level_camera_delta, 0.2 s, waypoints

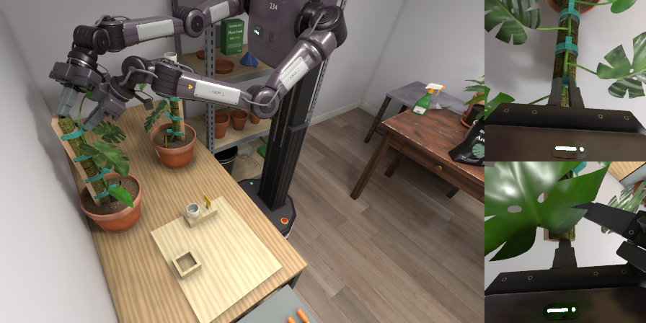R -435 401 585, -23 62 -75, 96 0 -29, 0. L -389 449 599, -69 66 -29, 40 1 -92, 11. Base. Camera 1665, 5 68 73, 100 -8 0

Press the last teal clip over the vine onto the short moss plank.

R498518499503502500501 L498502499499500500518 B500500500
